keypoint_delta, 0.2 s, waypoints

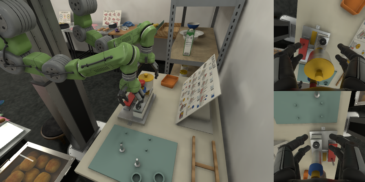R -47 458 488, -1 100 1, -93 -1 36, 57, tips 18 -38 147, 18 35 147, -18 35 147, -18 -35 147. L 38 436 708, -1 100 1, 99 1 -11, 99, tips 18 58 147, 18 -57 147, -18 -57 147, -18 57 147. Camera 633, -3 62 79, 100 5 0

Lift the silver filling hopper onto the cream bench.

R499500500489499504512500496t500502500i500499500m500499500r500501500 L495508471508498499498501498t500500501i500499500m500499500r500501500
